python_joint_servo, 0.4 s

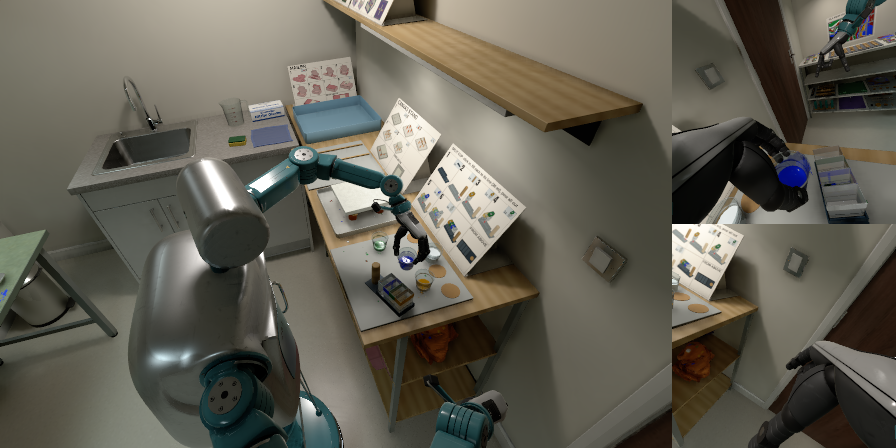R joints 105 73 -110 114 69 -42 55, 495 -293 1027, 0 28 -96, 100 2 0, 71, tips 15 -12 123, 16 105 124, 6 43 74. L joints 100 42 -104 79 130 -50 -22, 538 144 1051, -28 -25 -93, -65 76 -1, 48, tips 16 -13 124, 21 -76 125, 5 -76 125. Torso joints 355. Base. Camera 183 -503 1832, 16 73 -66, 96 -26 -6
right.servo_j([1.832, 1.273, -1.924, 1.996, 1.210, -0.736, 0.957])
right.gripper.move(0.071)
right.move_thumb(0.015, -0.012, 0.123)
right.move_index(0.016, 0.105, 0.124)
right.move_middle(0.006, 0.043, 0.074)
left.servo_j([1.747, 0.728, -1.813, 1.374, 2.271, -0.879, -0.375])
left.gripper.move(0.048)
left.move_thumb(0.016, -0.013, 0.124)
left.move_index(0.021, -0.076, 0.125)
left.move_middle(0.005, -0.076, 0.125)
torso.move(0.355)
base.move(0.000, 0.000, 0.000)

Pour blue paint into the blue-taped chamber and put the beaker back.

right.servo_j([1.835, 1.275, -1.923, 1.997, 1.213, -0.738, 0.956])
left.servo_j([1.733, 0.853, -1.850, 1.351, 2.326, -0.799, -0.278])
left.gripper.move(0.033)
left.move_thumb(0.017, -0.031, 0.121)
left.move_index(0.021, -0.065, 0.124)
left.move_middle(0.004, -0.070, 0.124)
torso.move(0.354)
